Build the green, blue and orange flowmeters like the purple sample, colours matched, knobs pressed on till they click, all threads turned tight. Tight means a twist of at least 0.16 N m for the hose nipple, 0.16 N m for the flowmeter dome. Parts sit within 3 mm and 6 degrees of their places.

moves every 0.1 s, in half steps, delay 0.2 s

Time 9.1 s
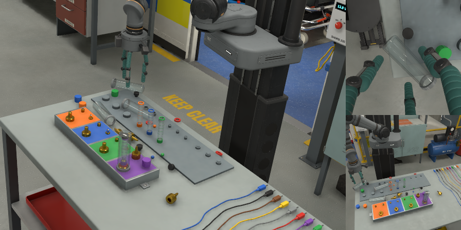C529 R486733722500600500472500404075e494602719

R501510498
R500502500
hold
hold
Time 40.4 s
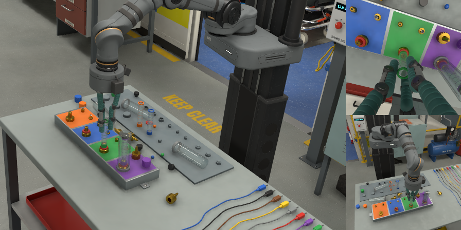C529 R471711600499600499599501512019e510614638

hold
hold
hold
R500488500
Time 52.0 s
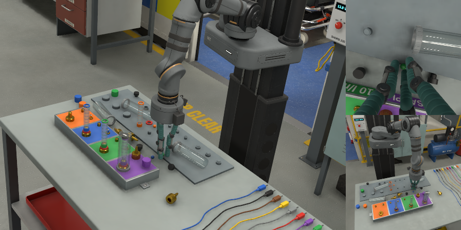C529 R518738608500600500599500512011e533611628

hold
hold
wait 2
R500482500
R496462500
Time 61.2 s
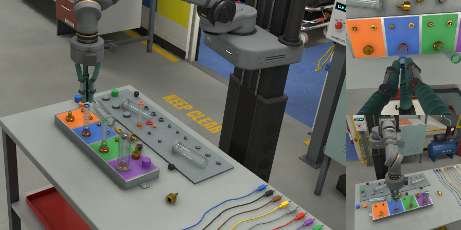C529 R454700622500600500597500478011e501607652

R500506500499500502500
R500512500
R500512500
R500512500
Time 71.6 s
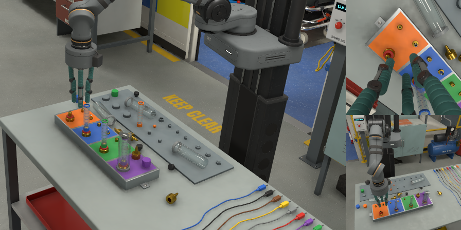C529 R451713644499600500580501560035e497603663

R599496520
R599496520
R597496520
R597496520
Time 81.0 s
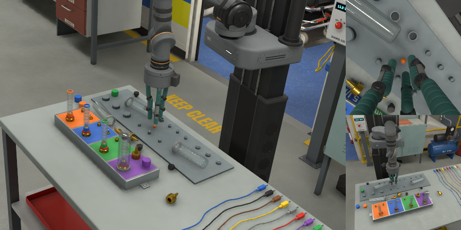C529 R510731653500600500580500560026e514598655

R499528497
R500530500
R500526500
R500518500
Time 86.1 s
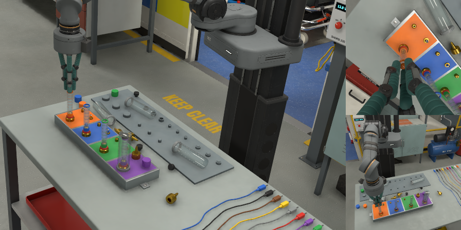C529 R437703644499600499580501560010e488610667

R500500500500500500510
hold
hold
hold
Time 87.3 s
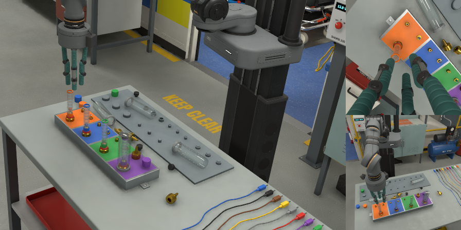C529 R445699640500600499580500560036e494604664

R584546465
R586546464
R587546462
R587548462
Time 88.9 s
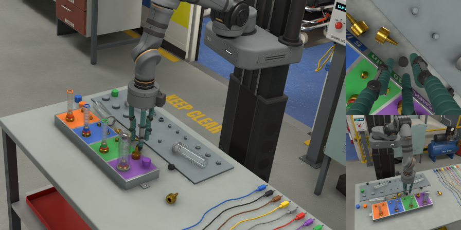C529 R499732618500600500580500560036e519606637

R498512499
R499522497
R501524498
R500520500
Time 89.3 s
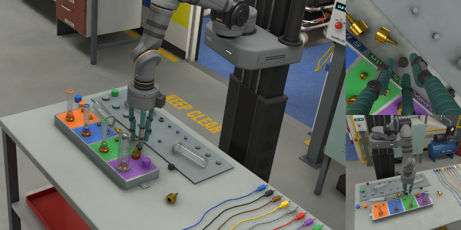C529 R498734618500600500580500560036e518608636

R500512500
R500506500
hold
hold
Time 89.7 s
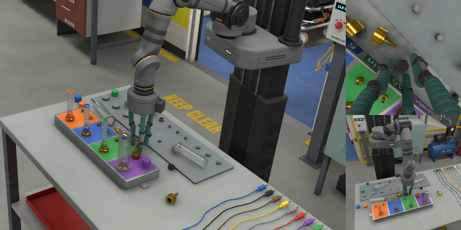C529 R498738618500600500580500560036e517611635

R500500500500500500480
hold
hold
hold
hold
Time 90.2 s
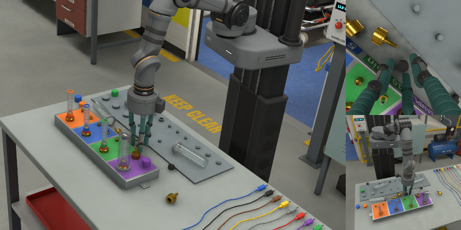C529 R498738618500600500580500560028e517611635

hold
hold
R500500500500500500494
hold
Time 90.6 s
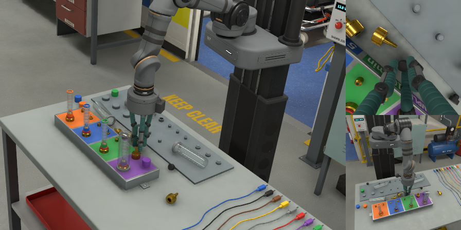C529 R498738618500600500580500560020e517611635

hold
hold
hold
R500482500
R498458499
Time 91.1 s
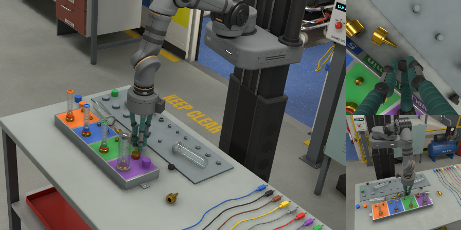C529 R498738618500600500580500560019e517611635

R493432495
R485416490
R470410482
R458416476
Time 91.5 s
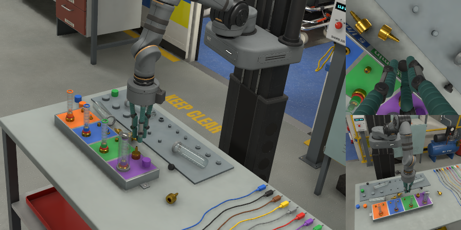C529 R497724616499600500580501560019e521601639

R446426467
R436434461
R429440456
R429446456
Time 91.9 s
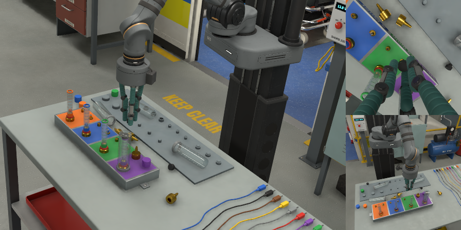C529 R486707610500600501580500560019e519597642

R438458461
R451472471
R469494480497500501500
R485512490
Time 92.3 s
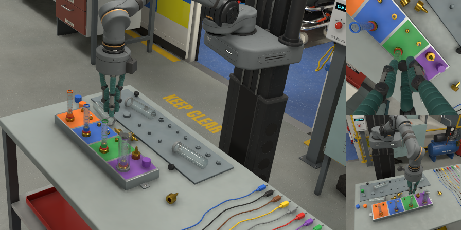C529 R473697601500600501580499560019e512605641

R493512495499500502500
hold
hold
hold
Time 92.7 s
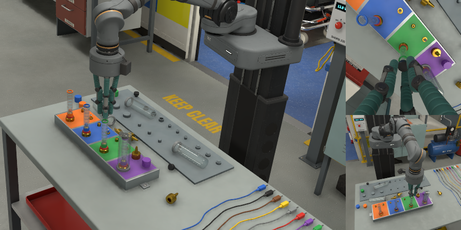C529 R471698600499600500580501560019e511607640

R502512501
R502522501
R500524500
R498520499
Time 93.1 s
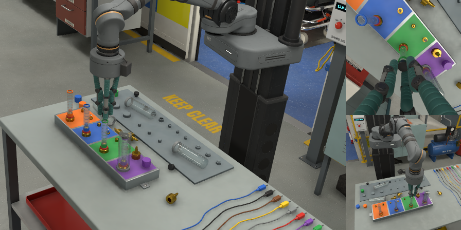C529 R471701600499600500580500560019e511608639

R497518501
R499518502
hold
hold
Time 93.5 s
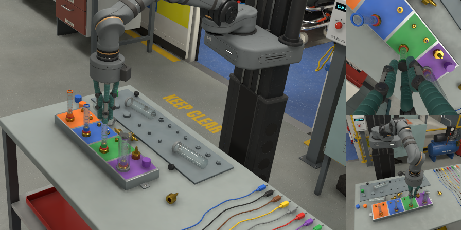C529 R471703600499600499580501560019e510609639

R500518500501500498510
hold
hold
R503508499
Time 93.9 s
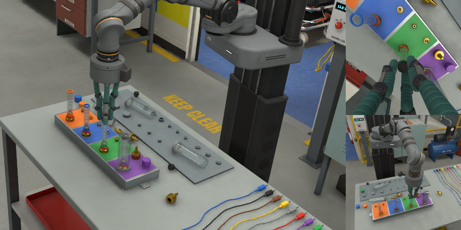C529 R470704600499600499580501560027e510610639

R503502499
R502484501
R502466501501502498508
R509456499501510498500
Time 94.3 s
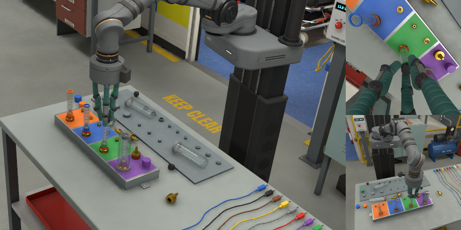C529 R471703600499600500580501560028e510609639

R520458497500518500500
R544482495500524500500e540470491
R563510492500530500500
R580530487502534501500
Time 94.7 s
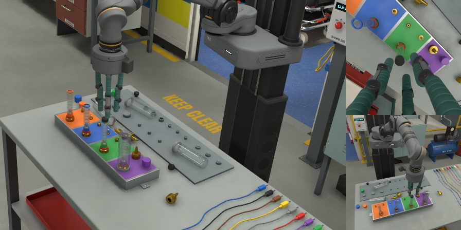C529 R476696600500600499587500550038e515603640

R587538490502538501500
R591542492500540500500
R592540490500538500500
R594540489503540499500
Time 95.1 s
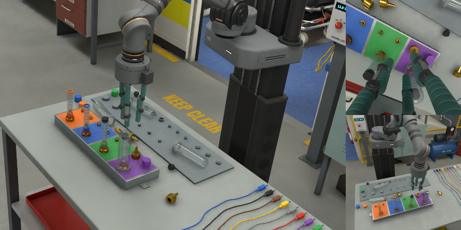C529 R494704598500600499597501524038e527599636

R592540490503540499500
R587546490500540500500
R583550491500540500500
R569564492500538500500
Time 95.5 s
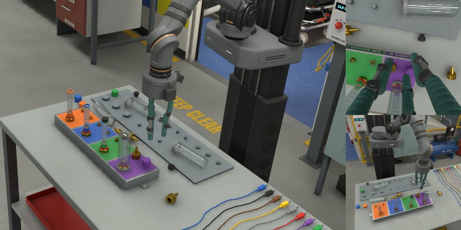C529 R514714595500600500600500493038e539599630

R549574495500536500500
R525564497500526500500
R509544499500516500500
R502520501
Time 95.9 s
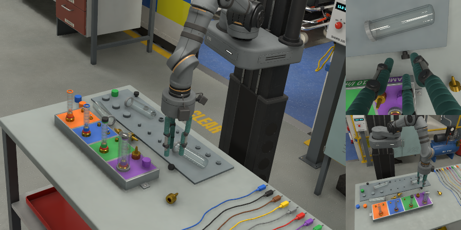C529 R526728594500600500595500468038e544607624

R502506501
R500500500500500500500
hold
hold
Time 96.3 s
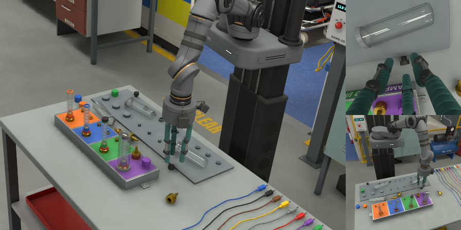C529 R526731594500600500594500465038e544609623

hold
Re505502504
R500498500e506504507
Re504504506
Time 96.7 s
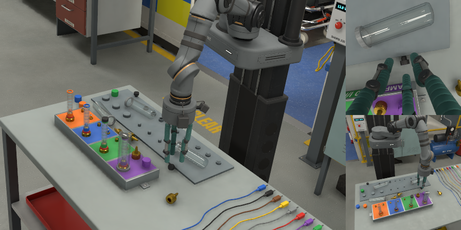C529 R526731594500600500594500465038e545609623

Re503504508
R500500500e505508508
Re507510511
Re507510511
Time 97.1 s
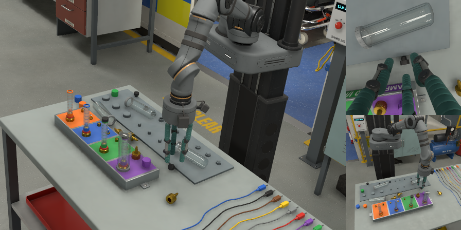C529 R526731594500600500594500465038e546610625

Re507512511
Re508512512
Re508514514
Re510518514
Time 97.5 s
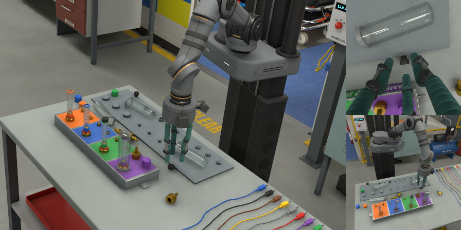C529 R526731594500600500594500465038e547613627

Re509518516
Re509520516
Re510522514
Re510522514
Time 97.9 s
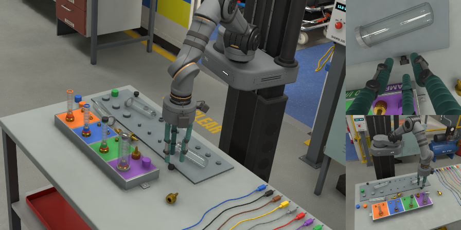C529 R526730594500600500594500465038e549617631

R501500498e508522514
Re506522513
Re506520513
Re505520510
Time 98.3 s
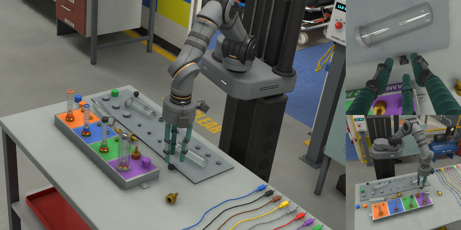C529 R526730594500600500594500465038e551621634

R500502500e505518508
Re503516508
Re502514507
hold
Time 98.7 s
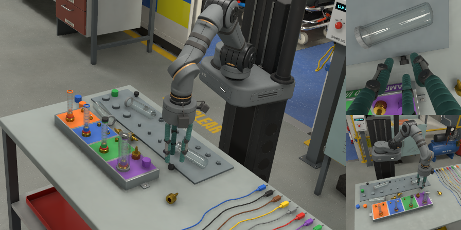C529 R526731594500600500594500465038e552625636

Re503508503
R500502500
hold
hold
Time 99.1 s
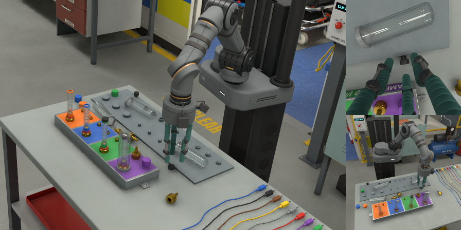C529 R526731594500600500594500465038e553627637

hold
R498502499494500504500
R499504497489500513500
R498502499483500523500
R497500497478500530500
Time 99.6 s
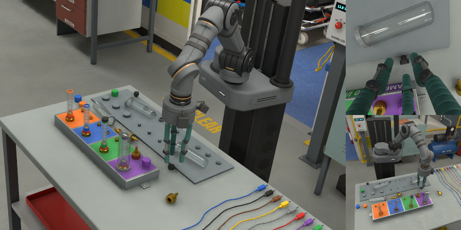C529 R526731594497600497594502465038e555625639

R497500497479500528500
R499500497484500520500
R498500499492500510500
hold
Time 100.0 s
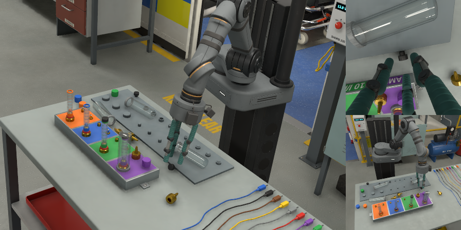C529 R525731593478596482592514464038e565621644

R500500500
R500500500500500500500
hold
R500502500
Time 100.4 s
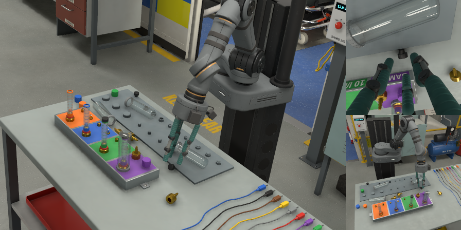C529 R525731593476595479592516464038e566621645

R500504500
R497514497
R494528493
R493534491
R492530493
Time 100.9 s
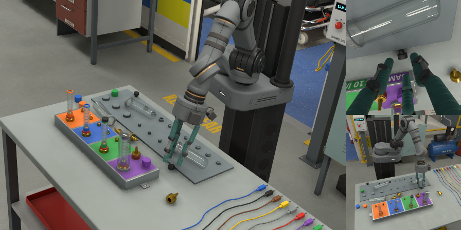C529 R525733593476595479592516464038e564623643

R493518495
R496508499
hold
R500502500
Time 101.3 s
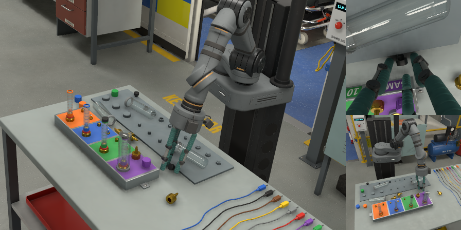C529 R523739591476595480592516464038e562625640

R500502500500500500482
hold
hold
hold
hold
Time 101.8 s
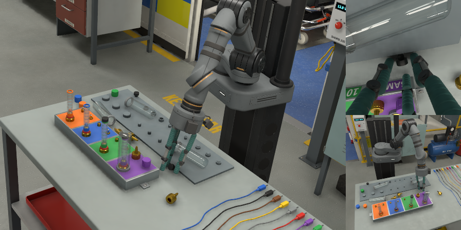C529 R523739591476595480592516464032e562625640

hold
hold
R500500500499500502494
hold
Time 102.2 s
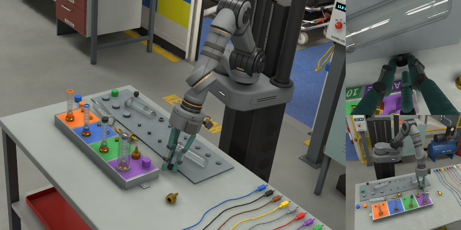C529 R523739591476595480592516464024e562625640

R500500500500500500500
R500500500
hold
hold
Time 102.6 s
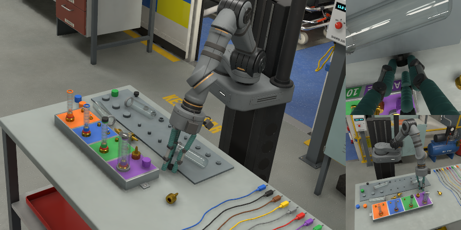C529 R523739591475595479592516463024e563625640

hold
hold
R500482500500502500500
R495464502500504500500
R477456510502512507500
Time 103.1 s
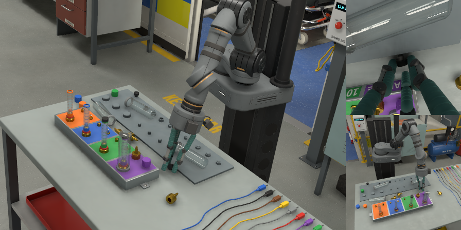C529 R523737591475595479592516463024e563625641

R459458519504520517500
R456466520507522522500
R459474517508522524500
R462480516509520527500
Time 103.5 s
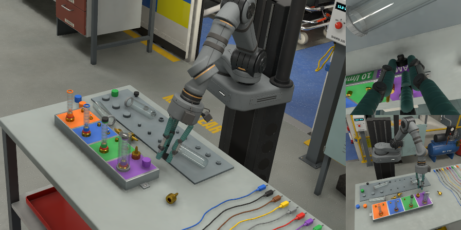C529 R516729595465592485585525453024e567623644

R459478519508520529500
R448470523509526538500
R435462531511532549500
R429456531511534556500
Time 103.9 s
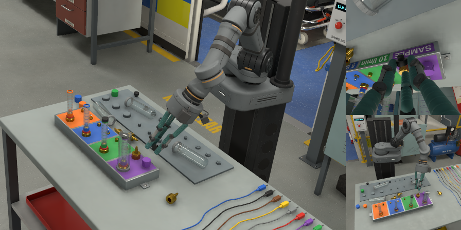C529 R507723599444583498568545442024e572627641

R427452530508534559500
R429454531506530558500
R430454531505528560500
R433452530505526560500e478582457
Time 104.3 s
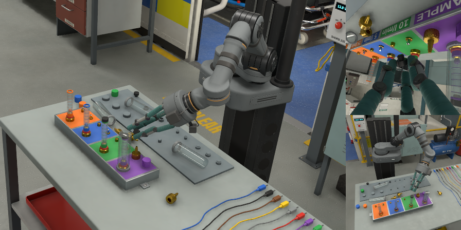C529 R491713606418554520528568433024e572637632

R431452530503524559500e467584464
R428452533495518547500e454554480
R421452534487512536500e452526503
R419452538481506523500e452500518
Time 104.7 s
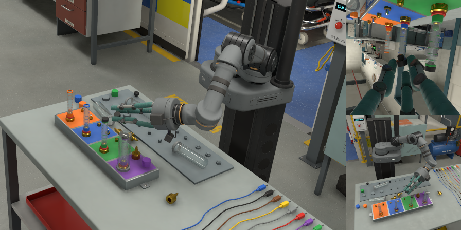C529 R476703613409518536487571431024e565651625

R425456536477504515500
R438476528479502511500
R454498519482502508500
R473516509487500506500
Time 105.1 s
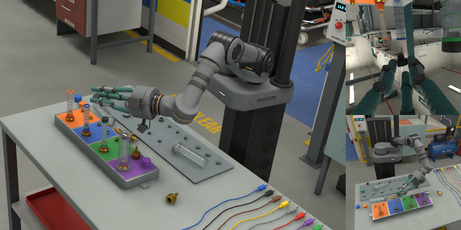C529 R459694620409512538475556421024e556651630

R487528506490500503500
R497522501495500502500
hold
hold
